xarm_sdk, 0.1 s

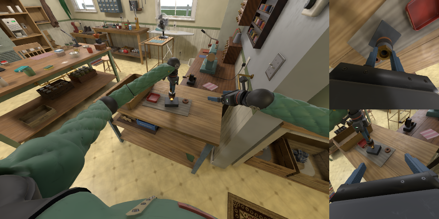R 688 -231 1089, 72 49 -50, 56 -83 0, 110. L 888 47 964, 0 0 -100, 89 45 0, 35. Base. Camera 145 7 1487, 70 10 -71, 13 -99 0
right.set_servo_cartesian([688.3, -230.7, 1088.5, -179.8, -60.0, 34.1])
right.set_gripper_position(850)
left.set_servo_cartesian([887.7, 46.5, 964.2, -179.9, 0.1, 117.0])
left.set_gripper_position(272)
base.move(0.0, 0.0, 0.0)

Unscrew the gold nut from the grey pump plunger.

right.set_servo_cartesian([688.5, -230.9, 1088.5, -179.8, -60.0, 34.1])
left.set_servo_cartesian([887.8, 46.5, 964.5, -179.9, 0.0, 116.8])
left.set_gripper_position(403)
base.move(0.1, 0.0, 0.0)
